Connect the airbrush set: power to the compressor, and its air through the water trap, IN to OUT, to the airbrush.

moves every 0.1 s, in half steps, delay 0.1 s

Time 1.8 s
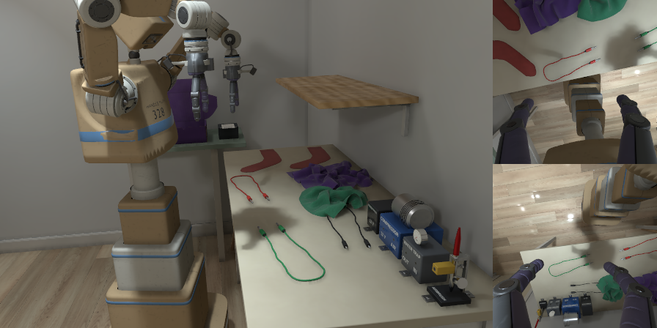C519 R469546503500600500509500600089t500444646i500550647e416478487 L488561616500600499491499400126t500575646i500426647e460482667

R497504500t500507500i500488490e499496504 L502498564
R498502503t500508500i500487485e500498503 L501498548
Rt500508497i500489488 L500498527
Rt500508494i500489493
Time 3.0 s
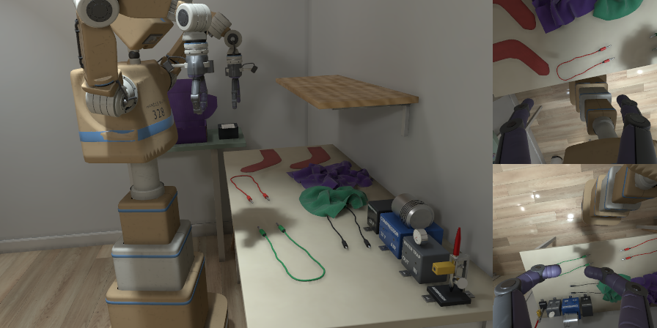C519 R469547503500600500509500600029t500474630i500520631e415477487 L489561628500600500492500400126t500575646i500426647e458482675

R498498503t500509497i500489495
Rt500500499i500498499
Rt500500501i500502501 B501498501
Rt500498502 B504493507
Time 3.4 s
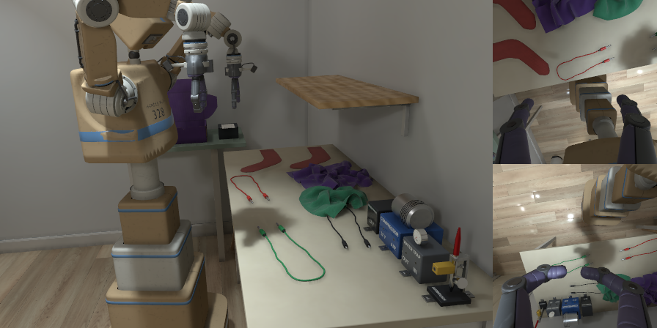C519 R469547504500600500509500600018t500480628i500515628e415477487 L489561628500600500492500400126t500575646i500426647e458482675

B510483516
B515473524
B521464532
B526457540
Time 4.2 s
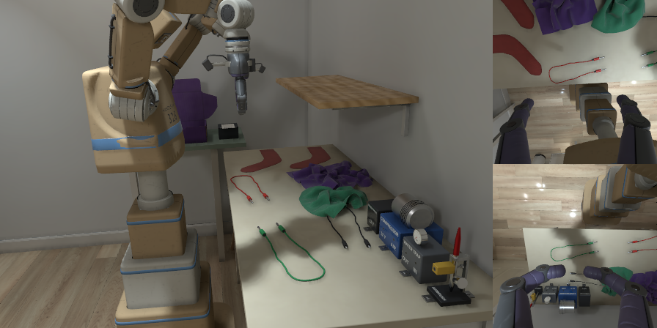C519 R502547488500600500489500599024t500479630i500520630e457477460 L498561614500600500511500401126t500575646i500426647e460482652

B535443552
B532448548
B529451545
B524459537
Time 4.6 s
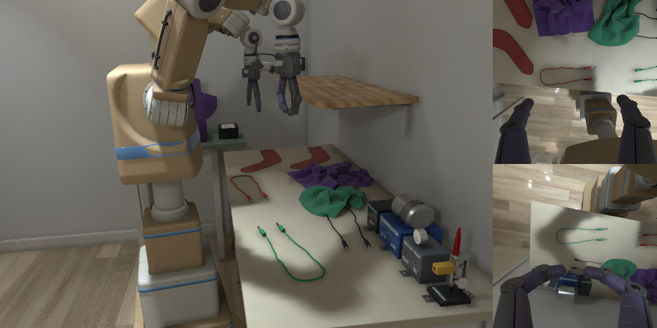C519 R531547480500600500475500597024t500479630i500520630e488477446 L508561604500600500525500403126t500575646i500426647e463482638

B520466531
L496498502 B514476522
B508486513
hold
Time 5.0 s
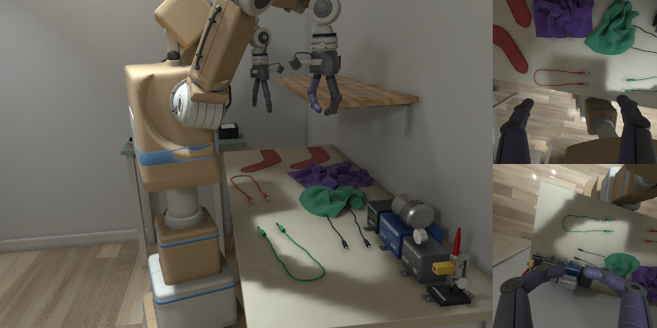C519 R546547478500600500467500594024t500479630i500520630e504477441 L513561600500600500533500406126t500575646i500426647e465482631

hold
hold
hold
hold
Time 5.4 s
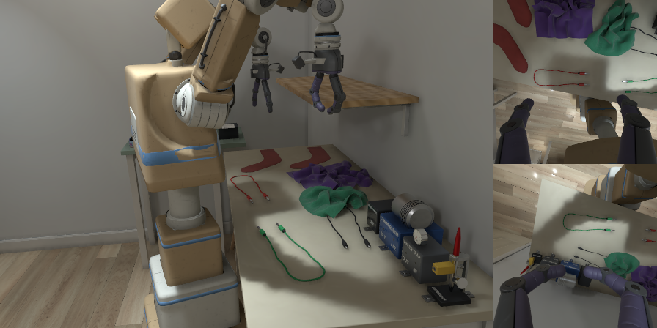C519 R546547478500600500466500594024t500479630i500520630e504477441 L513561600500600500534500406126t500575646i500426647e466482630

hold
R500496497501502498500
R503494490505504496500
R510494480509508492500
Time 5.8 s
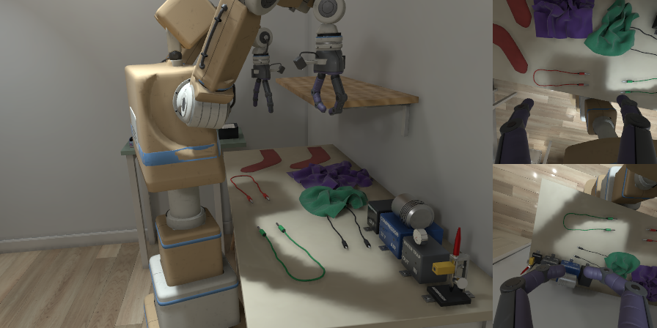C519 R547547477500600501467499594024t500479630i500520630e504478439 L513561600500600500534500406126t500575646i500426647e466482630

R517494470513514490500e482514461
R521496463518516489500e475518451
R524498458524518485500e474530438
R528504456528522483500e474544428
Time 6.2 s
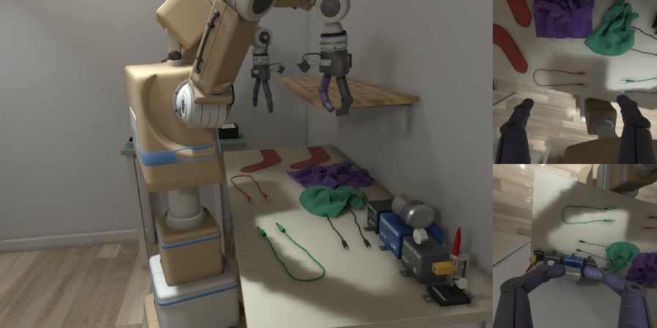C519 R552546471508599512476490597024t500479630i500520630e499482428 L513561600500600500534500406126t500575646i500426647e466482630

R531510459532524484500e475556426
R534518465536522485500e478570423
R535526477542522484500e482586424
R538532496546520485500e491604428
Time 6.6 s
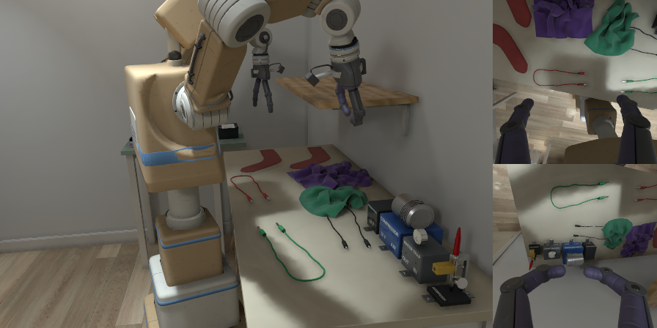C519 R560550463523591534490467594024t500479630i500520630e493497411 L513561600500600500534500406126t500575646i500426647e466482630

R542536521550516487500e507616440 L496498502
R543536550550512490500e524620458
R541540576551512499500
R531556589550518517500e556620495
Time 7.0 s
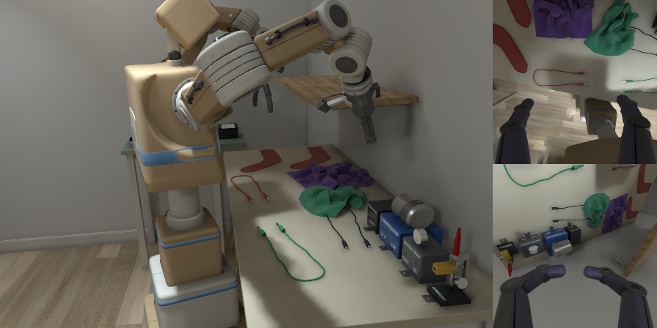C519 R569557470534571561496436577024t500479630i500520630e498522402 L513561600500600500534500406126t500575646i500426647e466482630

R514582581539526542500e560602510
R499608572526532562500e563586523
R482620564513534572500e561564531
R469622571505532574500e567550541
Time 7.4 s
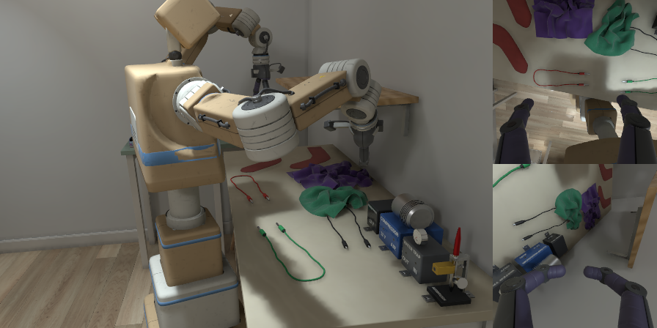C519 R572577487525564573534424555024t500479630i500520630e511541406 L513561600500600500534500406126t500575646i500426647e466482630

R460616570493528570500e570538550
R452608564483526562500e568532556
R449600554473524555500e569518562
R449592541468522546500e565506564
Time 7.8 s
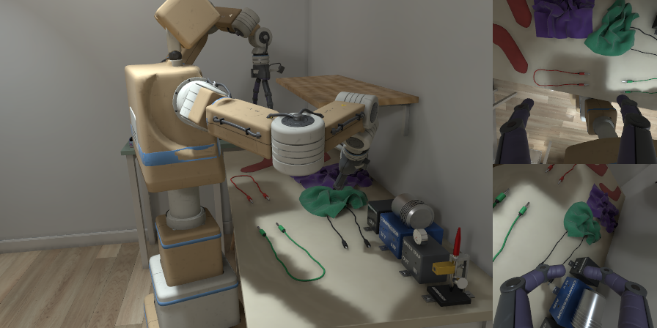C519 R564601501505576565576455547024t500479630i500520630e525547417 L513561600500600500534500406126t500575646i500426647e465482630

R455580526464522538500e558500566
R462572511460522530500e555490569
R471560495458522519500e547480563
R482552481457522510500e539474557
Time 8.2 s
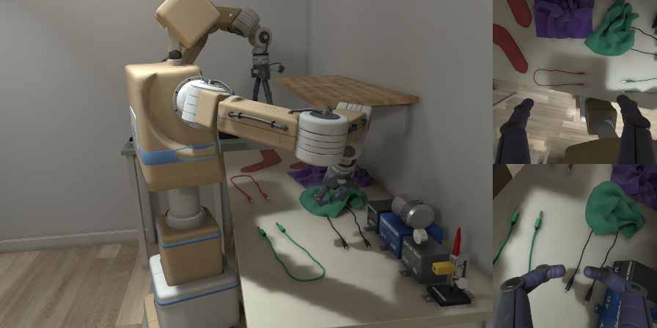C519 R555619505492590543590489541024t500479630i500520630e536545430 L513561600500600500534500406126t500575646i500426647e466482630

R492540471459520504500e535472557
R500528467463520499500e529474552
R505518466465518496500e522474547
R509512464469516494500e519478542
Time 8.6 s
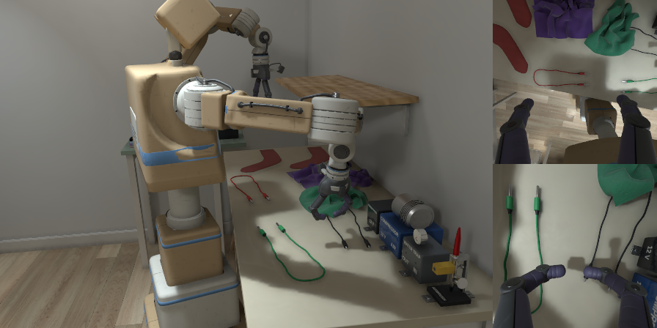C519 R554628498494598518596501528024t500479630i500520630e542540440 L513561600500600500534500406126t500575646i500426647e466482630

R511506468476512492500e515476534
R508502476483508492500e512482524
R508500483488506496500e507488520
R502498491492504497500
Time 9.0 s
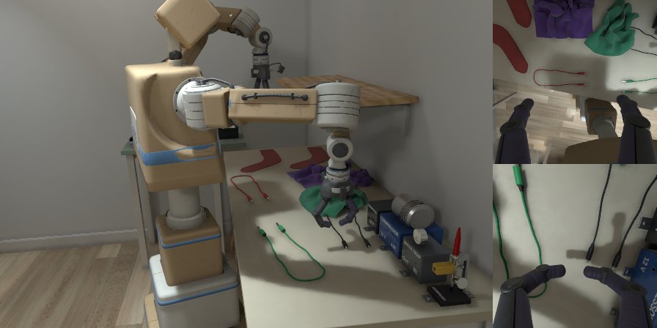C519 R557630491499600502598500520024t500479630i500520630e544536445 L513561600500600500534500406126t500575646i500426647e465482630

R500496497
R497498500
hold
hold
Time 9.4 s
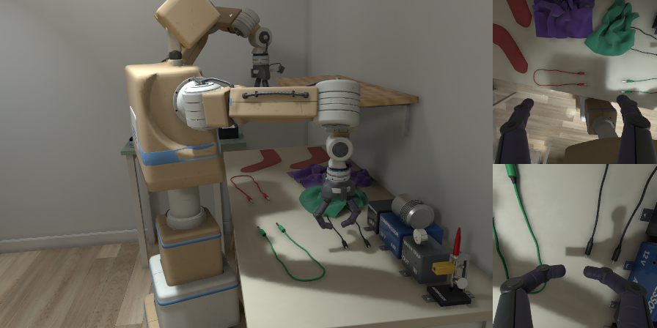C519 R558630490500600500598500519024t500479630i500520630e544536445 L513561600500600500534500406126t500575646i500426647e466482630

R506514509500508500500
R517532518500516500500
R526546522500520500500
R528552523500522500500
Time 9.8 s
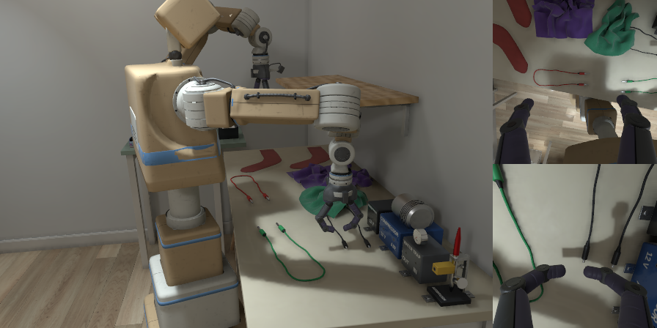C519 R561636493500600500600500510024t500479630i500520630e545540450 L513561600500600500534500406126t500575646i500426647e466482630

R521548518501518498500
R512538511501512498500
R504532505
R499526502t500506500i500495500
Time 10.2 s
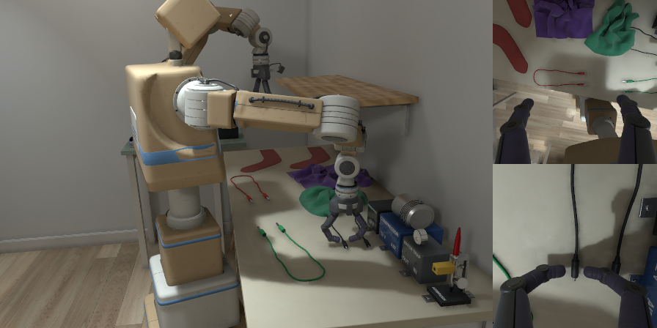C519 R565646496499600500600501500024t500479630i500520630e546546455 L513561600500600500534500406126t500575646i500426647e465482630

R497516500
R497506500
R497506500t500503501i500496501
R497508500i500496501
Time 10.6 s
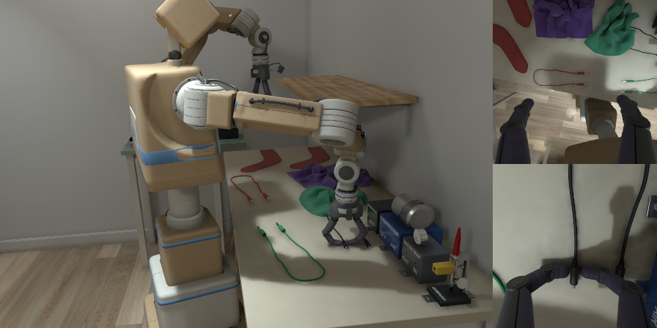C519 R565647496500600500600500500014t500485629i500515629e546548456 L513561600500600500534500406126t500575646i500426647e466482630

hold
R496508499t500502501i500497501
Rt500501499i500495498
Rt500511493i500481488
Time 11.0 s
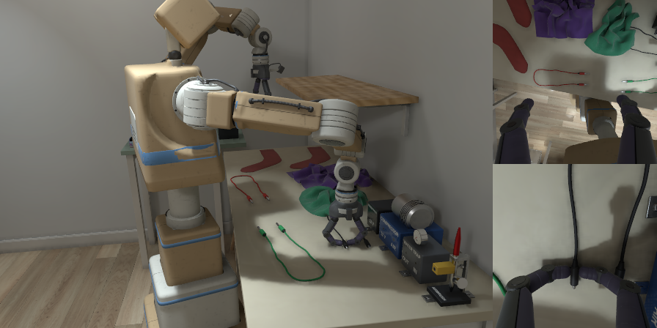C519 R565648496500600500600500500009t500487628i500513629e546548456 L513561600500600500534500406126t500575646i500426647e466482630

R496508499t500519487i500471477
Rt500521486i500469475
R498500499t500521487
R497478500i500470477
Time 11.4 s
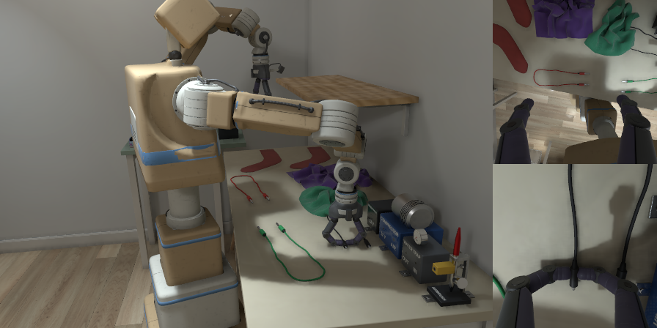C519 R565648496500600500600500500005t500488626i500510627e546548456 L513561600500600500534500406126t500575646i500426647e466482630

R499452504500494500500e504466501
R503434512500470500500t500520486i500469474
R508432519500446500500
R511448528500428500500
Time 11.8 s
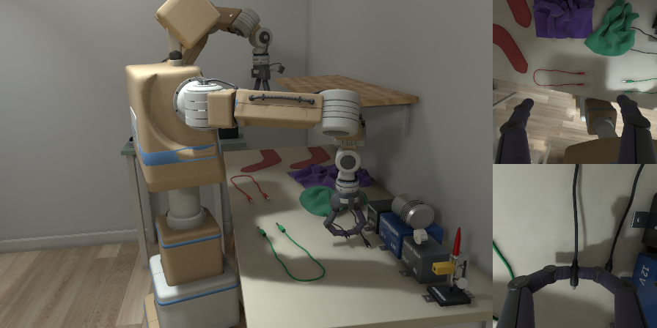C519 R566637499500600501598500521005t500489627i500510628e547540456 L513561600500600500534500406126t500575646i500426647e465482630

R516464535500420500500
R517480543500414500500
R519492547500416500500e503482565
R520496550498414499500e503486572
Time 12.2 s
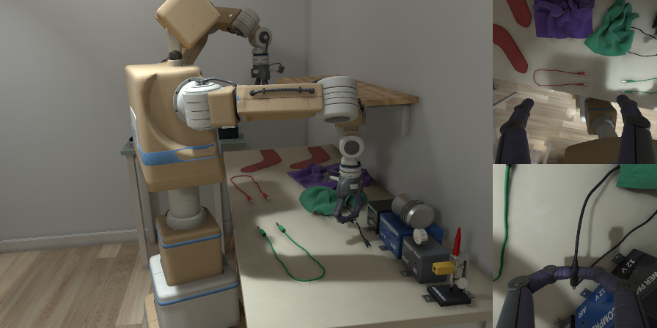C519 R570633507499600500568500573005t500489627i500510628e548535466 L513561600500600500534500406126t500575646i500426647e465482630

R519498547498414499500e500494570
R520506540500418500500e497502563
R523514530501426498500e497514550
R521518518501440498500e497526538
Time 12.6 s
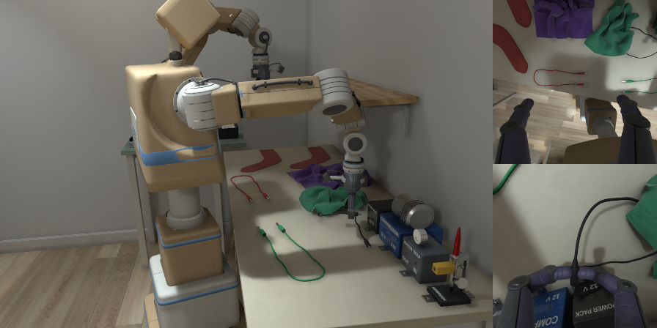C519 R575634515499600500522501598005t500489627i500510628e547534477 L513561600500600500534500406126t500575646i500426647e465482630

R520516513501454498500e494526531
R517512508500470500500e494526528
R516502502500486500500
R510498500
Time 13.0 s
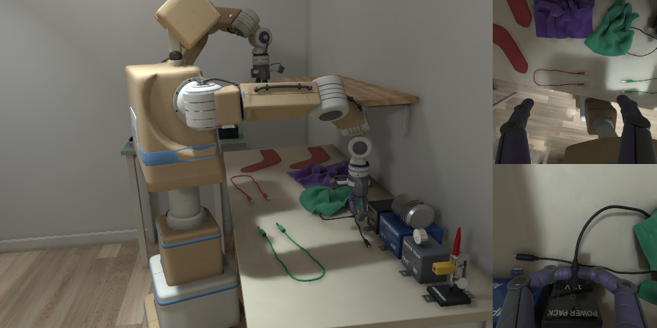C519 R580637518499600500492500600005t500489627i500510628e546539484 L513561600500600500534500406126t500575646i500426647e465482630

hold
hold
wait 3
R497498498
R498498496
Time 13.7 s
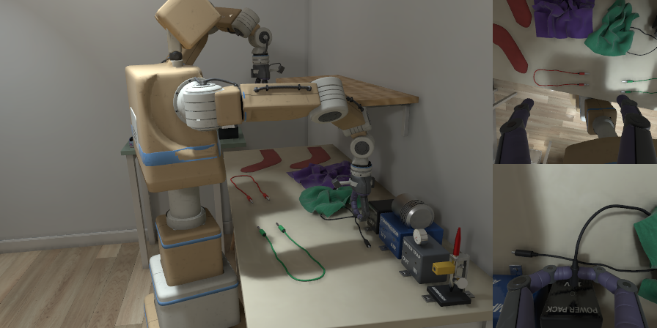C519 R581637518500600500492500600005t500489627i500510628e546540484 L513561600500600500534500406126t500575646i500426647e465482630

hold
hold
hold
R503496500
R508496499
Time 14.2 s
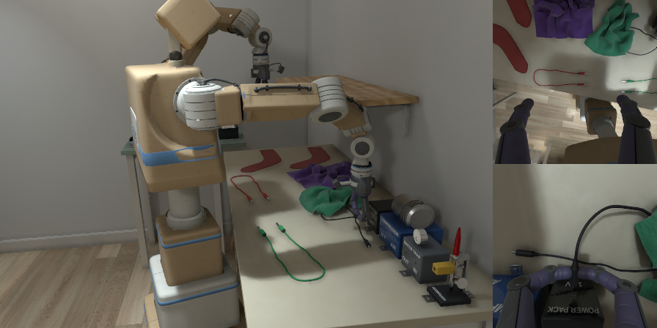C519 R581637518500600500492500600005t500489627i500510628e546540484 L513561600500600500534500406126t500575646i500426647e465482630

R514498498
R518498499
R522496501
R523494500e487526538
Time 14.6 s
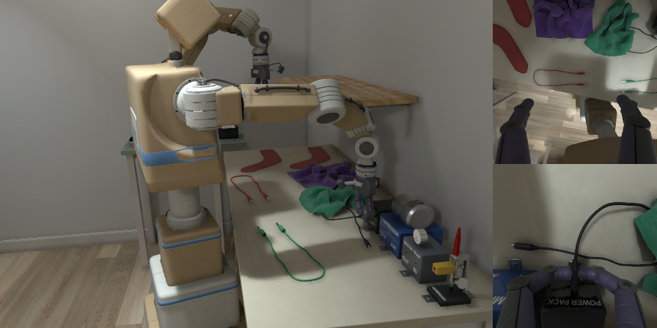C519 R585638518499600500492500600005t500489627i500510628e545542489 L513561600500600500534500406126t500575646i500426647e465482630

Re490522527
R511496498
R508496499500500497500t500520484i500468472
R507494498
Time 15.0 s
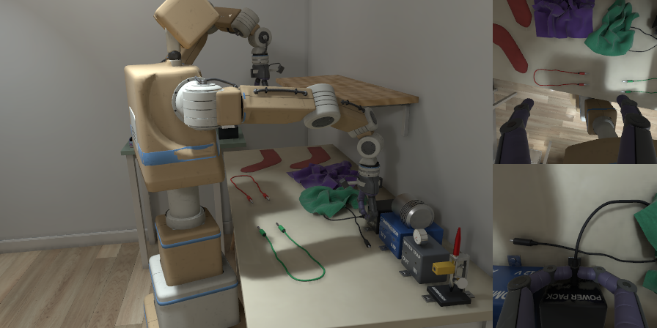C519 R586638518499600500491500600005t500489628i500510628e544545491 L513561600500600500534500406126t500575646i500426647e466482630

hold
hold
R500494497
R495494496
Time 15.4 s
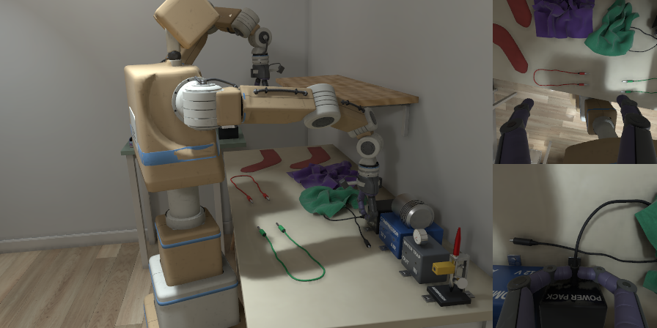C519 R586638518500600500491500600004t500489628i500510628e544544490 L513561600500600500534500406126t500575646i500426647e466482630

R492492497
R492492497
hold
hold
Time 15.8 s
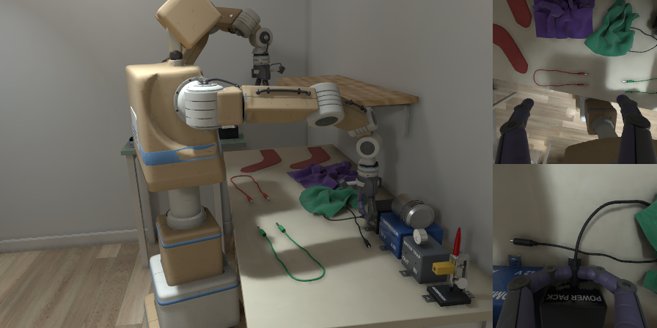C519 R586638518500600500492500600004t500489628i500510629e545543488 L513561600500600500534500406126t500575646i500426647e465482630

hold
hold
R496496499t500516488i500474480
Rt500506497i500489495
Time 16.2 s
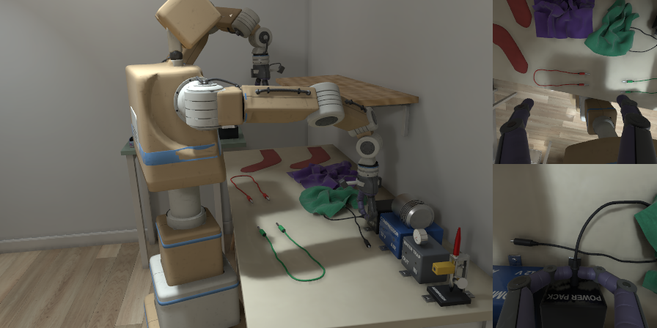C519 R586638518500600500492500600005t500489628i500510629e545543489 L513561600500600500534500406126t500575646i500426647e465482630

R497496500t500499500i500500501
Rt500497499i500502500
Rt500496499i500504500
R495494496t500494500i500507500
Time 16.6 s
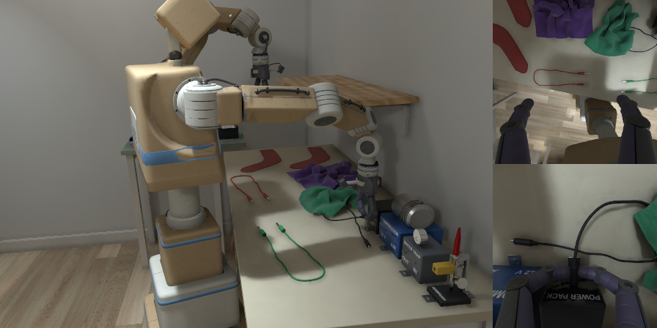C519 R586637518500600500492500600011t500485628i500512629e545543489 L513561600500600500534500406126t500575646i500426647e465482630

R492478497t500494501i500508500
R488460493t500497502i500505501
R485454474i500502501
R487458448t500499501i500501501
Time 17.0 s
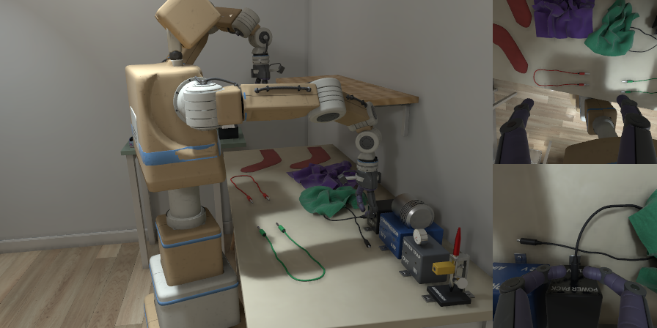C519 R585631516500600500492500600022t500480630i500519630e547538483 L513561600500600500534500406126t500575646i500426647e465482630

R492486424
R499514409i500501500
R500540417502498501500
R503554437
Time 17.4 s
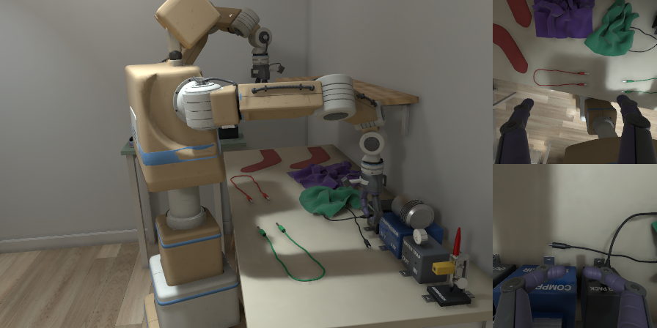C519 R584633499500600500491500600024t500479630i500520631e548538467 L513561600500600500534500406126t500575646i500426647e465482630

R499554464500500500500
R498546486
R498532499
R497522500
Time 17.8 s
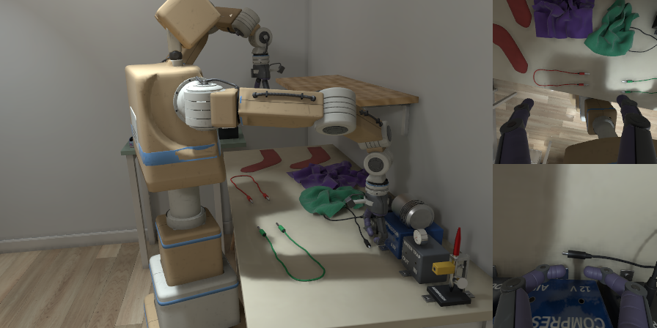C519 R585644494500600500491500600024t500479630i500520631e548544466 L513561600500600500534500406126t500575646i500426647e465482630

R494514501
R490508500
R479502502500492500500
R469498501500484500500
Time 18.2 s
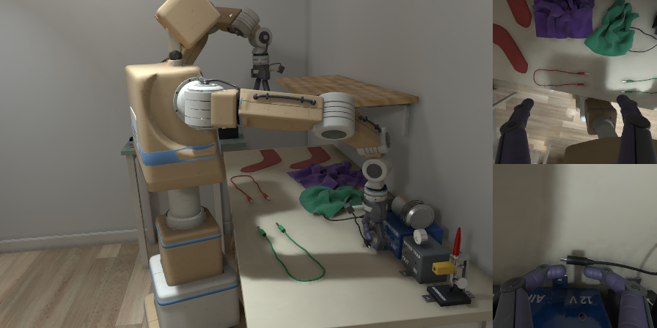C519 R583647495500600500489500599024t500479630i500520631e547546466 L513561600500600500534500406126t500575646i500426647e465482630

R463496502500474500500e501486488
R460496503500466500500
R462496504500466500500
R465496503500472500500
